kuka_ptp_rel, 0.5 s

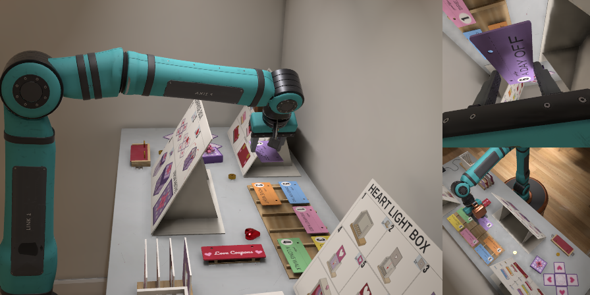R joints 7 0 99 35 80 -90, 677 54 211, 12 55 -83, -98 21 0, 57. Base. Camera 46 -1157 727, 36 86 -36, 93 -37 3

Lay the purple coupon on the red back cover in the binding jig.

PTP_REL {A1 -9.80, A2 -3.79, A3 -2.39, A4 -2.22, A5 -0.28, A6 11.99}
GRIP(45.0)
